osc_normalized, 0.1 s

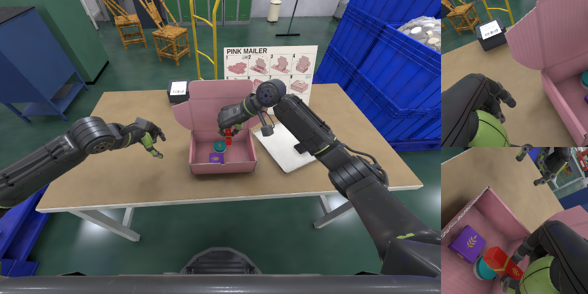R 524 -28 926, 25 2 -97, -5 100 1, 7, tips 16 31 124, 16 61 125, 7 45 63, -10 43 56, -22 42 51. L 457 200 937, 2 -34 -94, -100 -6 0, 37, tips 15 -11 124, 15 -83 125, 6 -44 75, -10 -40 66, -22 -39 59. Base. Head 0 52. Camera 98 1 1394, 61 0 -79, 0 -100 0

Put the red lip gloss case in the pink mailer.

[0.016, 0.145, -0.010, 0.000, 0.000, 0.000, 1.00, 0.000, 0.000, 0.000, 0.000, 0.000, 0.000, 0.000, 0.000, 0.000, 0.000, 0.000, 0.000, 0.000, 0.000, 0.000, 0.000, 0.000, 0.000, 0.000, 0.000, 0.000, 0.22, 0.000, 0.000, 0.000, 0.000, 0.000, 0.000, 0.000, 0.000, 0.000, 0.000, 0.000, 0.000, 0.000, 0.000, 0.000, 0.000, 0.000, 0.000, 0.000, 0.000]
